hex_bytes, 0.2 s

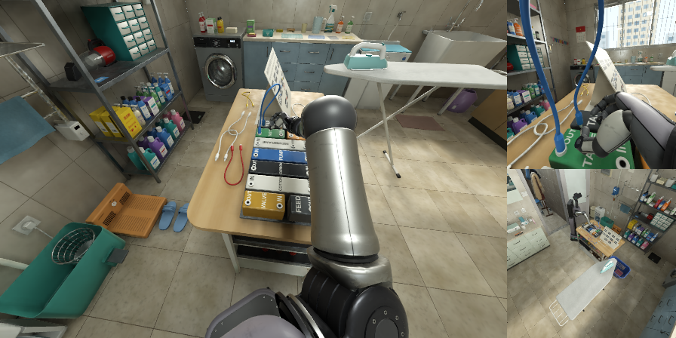R 69 412 640, -77 56 30, 25 -17 95, 14, tips 14 21 91, 14 58 92, 5 37 62, -8 34 55. Base. Head -28 48. Camera 1286, 0 74 67, 100 0 0

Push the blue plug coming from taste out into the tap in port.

7898B385E8C87907DAD3E800800800800800800800800800800800800800800800800800
